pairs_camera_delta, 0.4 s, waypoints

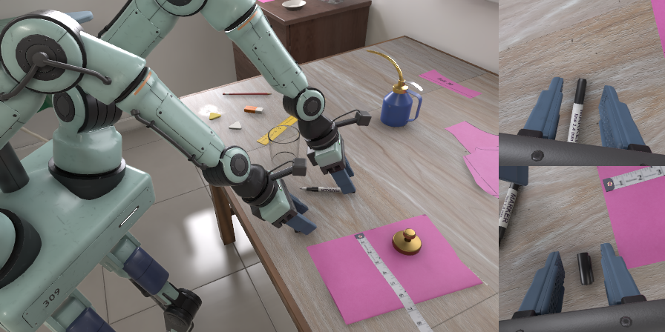R 111 107 725, 67 48 57, 20 62 -76, 40. L 220 32 799, 52 70 50, -15 64 -75, 40. Camera 593, -9 -76 -64

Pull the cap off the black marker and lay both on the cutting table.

R: position x=-28 y=-43 z=-43 rotation rx=+0.0 ry=-0.1 rz=+0.0 | L: position x=-23 y=-51 z=-41 rotation rx=+0.0 ry=-0.1 rz=+0.0
